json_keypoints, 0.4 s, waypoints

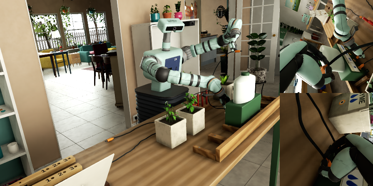R 627 -139 39, 41 -15 -90, 9 99 -12, 0, tips 14 30 90, 16 46 92, 6 38 54. L 583 30 355, 31 -6 -95, -9 99 -9, 0, tips 14 -30 91, 16 -46 92, 6 -37 54. Base. Camera 1164 -1342 564, -70 65 -29, 70 71 -9
{"right": {"points": [578.1, -121.1, 147.5, 626.0, -148.7, 40.5, 627.8, -129.0, 38.1], "thumb": [13.8, 30.4, 90.4], "index": [15.9, 45.7, 92.1], "middle": [5.7, 37.7, 53.8]}, "left": {"points": [546.1, 37.2, 469.3, 582.0, 40.2, 354.4, 583.8, 20.4, 356.2], "thumb": [14.0, -30.3, 90.6], "index": [15.5, -45.9, 91.8], "middle": [5.7, -37.4, 53.7]}, "base": [0.0, 0.0, 0.000]}

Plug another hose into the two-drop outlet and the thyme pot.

{"right": {"points": [593.8, -122.9, 146.6, 641.5, -151.1, 39.6, 643.5, -130.5, 37.1], "thumb": [14.9, 34.8, 88.3], "index": [16.6, 41.3, 89.9], "middle": [5.7, 37.8, 53.4]}, "left": {"points": [546.5, 37.7, 470.3, 582.2, 41.3, 355.3, 584.3, 20.6, 357.2], "thumb": [15.0, -34.8, 89.0], "index": [17.0, -41.2, 89.3], "middle": [5.7, -37.5, 53.8]}, "base": [-0.1, -0.1, 0.000]}
